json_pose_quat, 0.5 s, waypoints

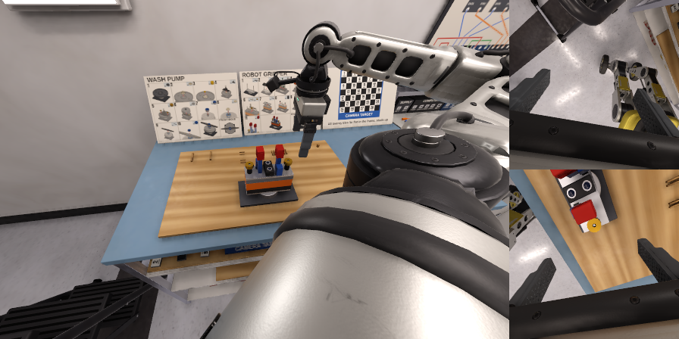R 241 -438 241, 0 0 -100, 60 -80 0, 109. L 288 365 388, 0 0 -100, 0 -100 0, 110. Base. Head -51 45. Camera 91 -63 504, 45 -55 -70, -77 -63 0
{"right": {"position": [0.241, -0.438, 0.241], "rotation": [0.000, 0.948, 0.318, 0.001], "gripper": 0.109}, "left": {"position": [0.288, 0.365, 0.388], "rotation": [0.000, 1.000, 0.001, 0.000], "gripper": 0.110}, "base": [0.000, 0.000, 0.000], "head": [-0.885, 0.781]}

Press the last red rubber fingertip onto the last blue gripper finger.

{"right": {"position": [0.166, -0.496, 0.249], "rotation": [0.002, 0.987, 0.162, -0.002], "gripper": 0.110}}
